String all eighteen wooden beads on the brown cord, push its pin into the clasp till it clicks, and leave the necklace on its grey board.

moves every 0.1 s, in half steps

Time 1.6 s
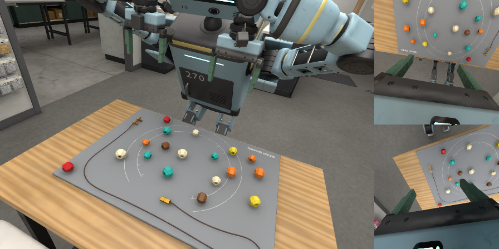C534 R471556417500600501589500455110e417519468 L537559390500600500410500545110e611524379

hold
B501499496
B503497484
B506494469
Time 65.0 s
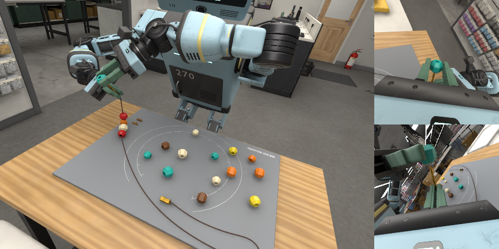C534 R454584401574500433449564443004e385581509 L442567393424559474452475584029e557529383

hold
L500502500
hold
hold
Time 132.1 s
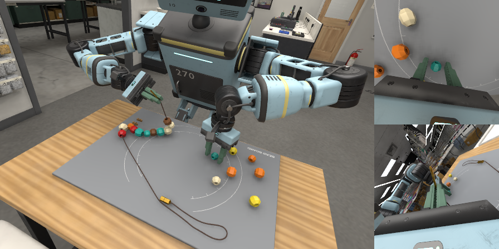C534 R486584399574500433449564443004e388580487 L534620377500600500427500568035e609548380

L500500500500500500465
hold
L500496500
L494472500499500503500
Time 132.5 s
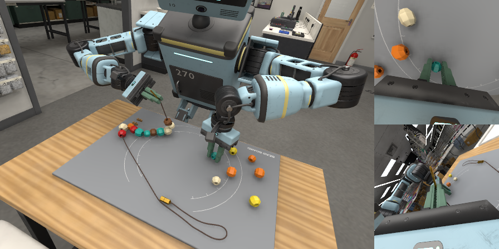C534 R486584399574500433449564443004e388580487 L534620377500600500427500568023e609548380

L484442504498502505500
L462418507492504520500
R500500500 L443406512487506535500e518466515
R504500499 L433404514484506542500
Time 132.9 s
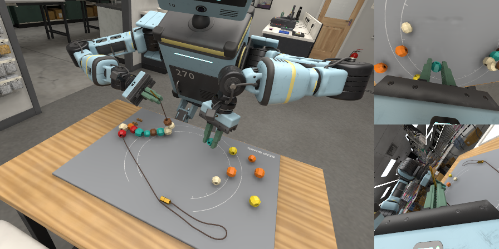C534 R486584399574500433449564443004e388580487 L527603379485599495430493571023e612542382

R505500496 L425406515482508545500
R509500495 L418408515480508546500
R512500493 L413410517480508546500
R514500491 L409414519480508546500e482480498
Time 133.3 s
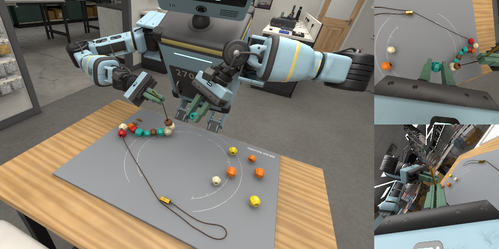C534 R488584398574500433449564443004e389580485 L509583383453587483438481576023e612538383

R512500491 L404418518479508546500e473478495
R511500494 L398426518478506544500
R507500495 L400442518480506539500
L415474512486504526500
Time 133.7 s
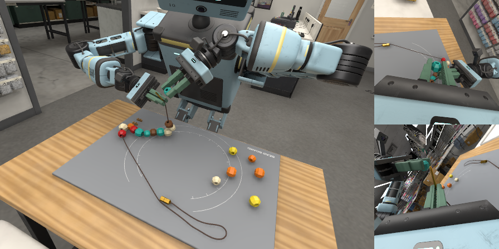C534 R490584396574500433449564443004e390580482 L488567387428564475449476583023e602535381

L438500506494502513500
L468510499
L490506497
L500504500
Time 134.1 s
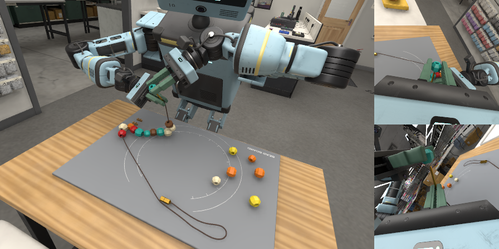C534 R490584396574500433449564443004e390580482 L479567388424559474452475584023e595536379

L500502500
Le501494502
hold
hold
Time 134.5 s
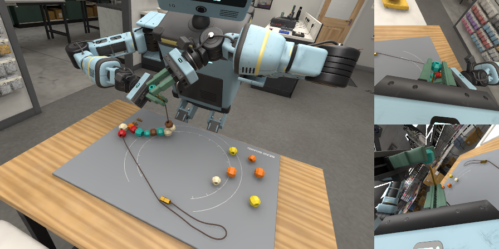C534 R490584396574500433449564443004e390580482 L479568388424559474451475584023e595536379

hold
hold
L501504502
L501508504
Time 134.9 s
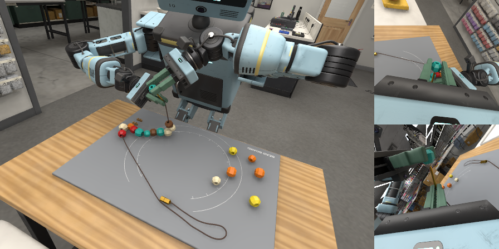C534 R490584396574500433449564443004e390580482 L479568388424559474452475584023e594536379

L505512507
L508514510
L510520511
L511522513
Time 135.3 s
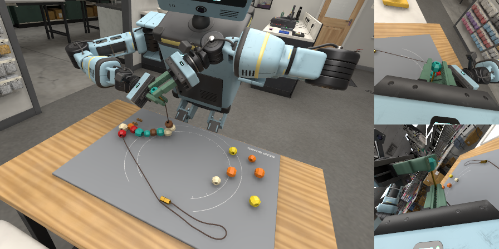C534 R490584396574500433449564443004e390580482 L481571390424559474452475584023e595538378

L510516511
L507510508500500500513
L503506503
hold
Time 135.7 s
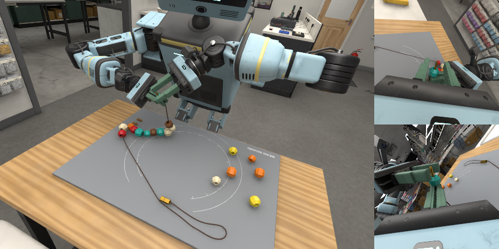C534 R490584396574500433449564443004e390580482 L482574392424559474452475584036e596539378

hold
L500500500500500500464
hold
hold
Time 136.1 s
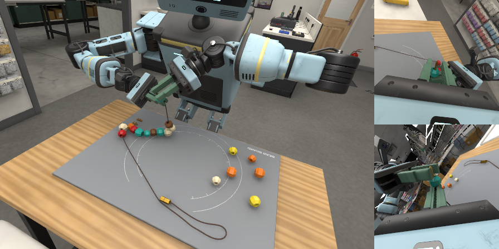C534 R490584396574500433449564443004e390580482 L483574392424559474452475584016e596539378

hold
hold
hold
R500500500500500500540
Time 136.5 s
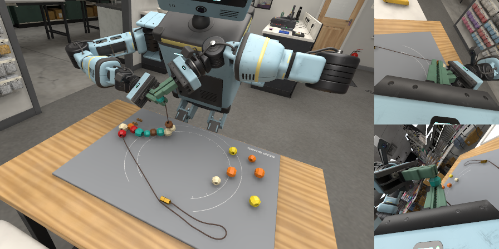C534 R490584396575500433449564443004e390580482 L483574392424559474452475584003e596539378

R500500500500500500540
R500500500500500500540
R500500500499500498540
R500500500499500498530
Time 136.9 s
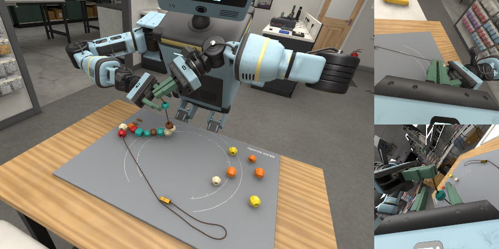C534 R490584396575500433449565443052e390580482 L483574392424559474452475584003e596539378

R500500500500500500500
hold
hold
hold
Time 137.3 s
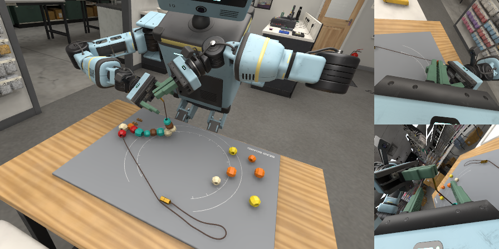C534 R490584396575500433449565443068e390580482 L483574392424559474452475584003e596539378

hold
hold
hold
hold
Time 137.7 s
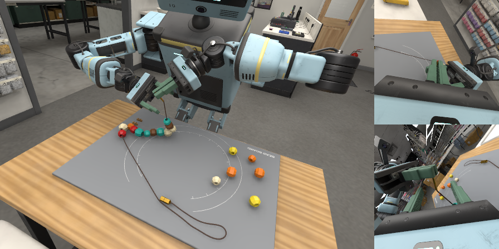C534 R490584396575500433449565443068e390580482 L483574392424559474452475584003e596539378

hold
R500500500500500500460
R500500500500500500460
R500500500500500500460
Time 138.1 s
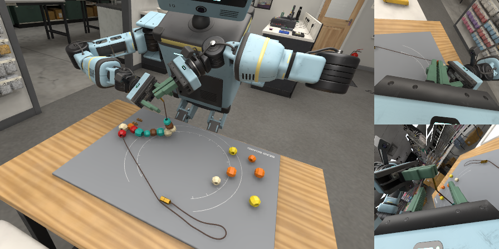C534 R490584396575500433449565443051e390580482 L483574392424559474452475584003e596539378

R500500500500500500460
R500500500500500500464
hold
hold
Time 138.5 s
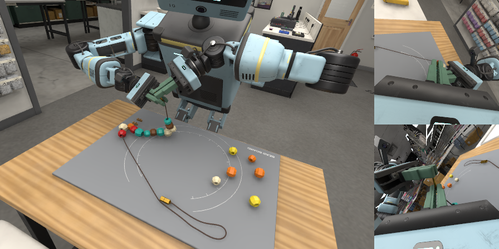C534 R490584396575500433449565443004e390580482 L483574392424559474451475584003e596539378

hold
L500500500500500500514
hold
hold
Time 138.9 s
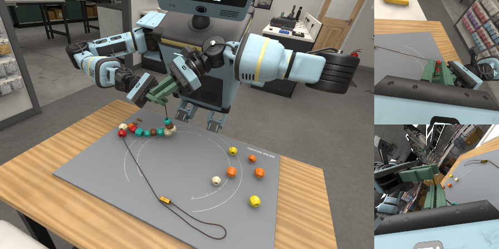C534 R490584396575500433449565443004e390580482 L483574392424559473451475584017e596539378

hold
L510492503500500500524
L525480510
L548480502505498496500e547486517
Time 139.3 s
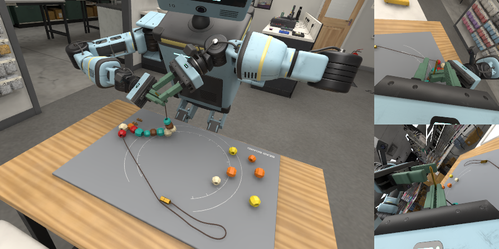C534 R490584396575500433449565443004e390580482 L485572393424559473451475584042e599538379

L567498480513492489500e566490523
L576520457523486481500e568498524
L577540442530482472500
L575550436534478466500
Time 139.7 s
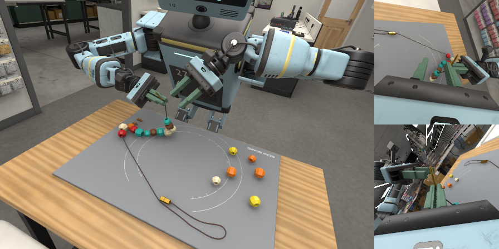C534 R490584396575500433449565443004e390580482 L501575384435573477440470574041e612538384

L572556435536474464500
L568558437531472463500
L568560435529472462500e487504494
L566560435526470461500e479502490
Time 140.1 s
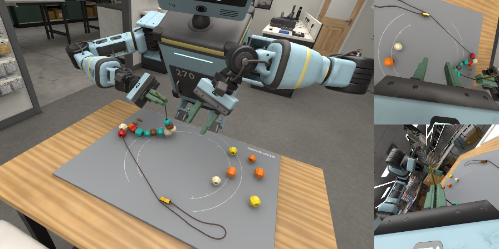C534 R490584396575500433449565443004e390580482 L516588370462592487419474553041e613540383

L564562436523468459500e472502487
L561568439522468460500
L557570441518470462500
L546566451512478470500
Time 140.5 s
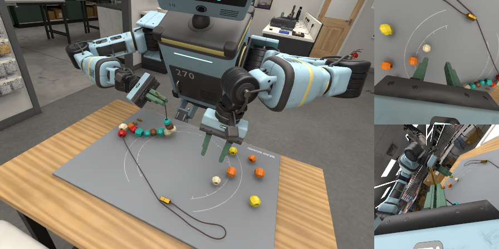C534 R490584396575500433449565443004e390580482 L529602356492600498404493529041e606542380

L529556470505488483500
L513540484500496494500
L504520494
hold
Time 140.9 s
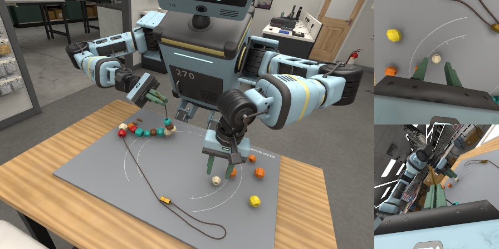C534 R490584396575500433449565443004e390580482 L533611351500600500403500523041e604546379

hold
hold
L501520497500498500500e497502499
L501540496500496500500e497512497
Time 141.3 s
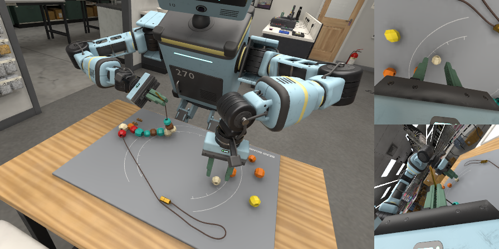C534 R490584396575500433449565443004e390580482 L533614351500600500403500523041e604546379

L501540497500496500500e497514497
L502530499500496500500
L500518500
L500510500498498501460
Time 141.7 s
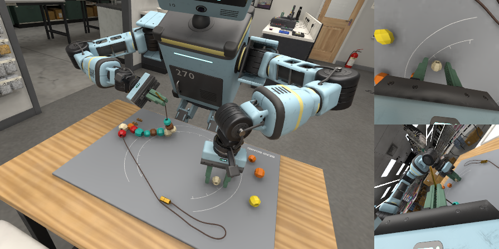C534 R490584396575500433449565443004e390580482 L533620351500600500402500520040e603549378

L500504500498500501460
L500500500500500500467
hold
L498496501
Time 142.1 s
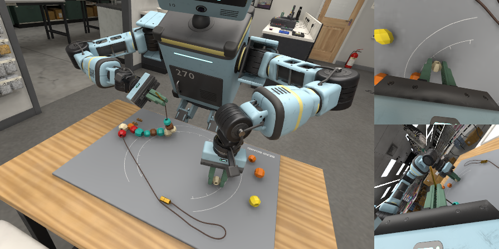C534 R490584396575500433449565443004e390580482 L533620351500600500402500520023e603549378

L495474504
L489448510499504504500
L473428520493514515500
L460418532488522526500e531472516
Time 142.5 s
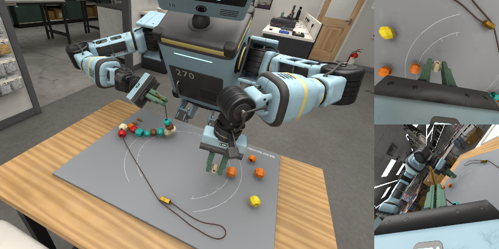C534 R490584396575500433449565443004e390580482 L529608354492600496404493527023e605546379

R504500499 L450414538485528533500e534476517
R505500496 L445416541481530537500e534484517
R509500495 L441420543478530538500e529490515
R511500494 L438424546475530537500e522486513
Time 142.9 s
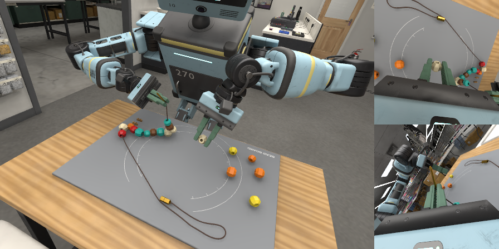C534 R492584395575500433449565443004e391580480 L517590364464592486417475550023e612542383

R512500493 L436426547474530535500
R514500491 L432426548473530536500
R514500491 L431430549468526535500
R512500491 L427434550467524533500
